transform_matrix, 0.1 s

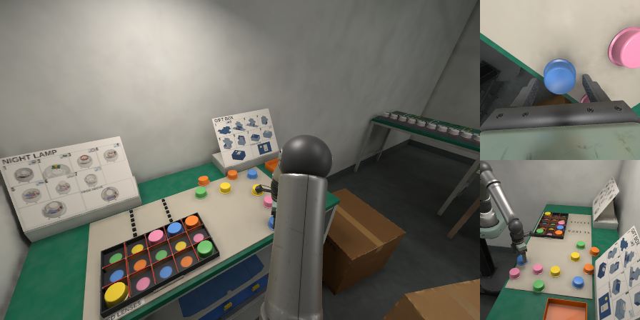R 435 -342 49, 0 0 -100, 70 -71 0, 80. Base. Camera 9 103 708, 73 -45 -52, -52 -85 0
matrix: 0.711 0.703 -0.001 0.435 0.703 -0.711 0.003 -0.342 0.001 -0.002 -1.000 0.049; gripper: 0.080
base: 0.000 0.000 0.000

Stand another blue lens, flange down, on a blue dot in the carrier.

matrix: 0.711 0.703 0.000 0.435 0.703 -0.711 0.002 -0.343 0.001 -0.001 -1.000 0.046
